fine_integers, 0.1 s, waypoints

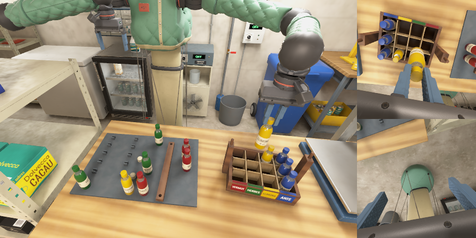R 488 -95 398, 0 0 -100, 0 -100 0, 110. L 815 566 302, 0 -1 -100, -8 -100 1, 20. Base. Camera 1276 360 643, -77 -14 -62, -18 98 -1
48751,-9491,39814,31397,2,-24,11000,81465,56585,30191,31336,-1237,67,1988,0,0,0

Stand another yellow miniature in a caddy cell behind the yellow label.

48753,-9508,39813,31407,-1,-13,11000,81576,62607,26491,31391,-1186,25,0,-27,-56,0
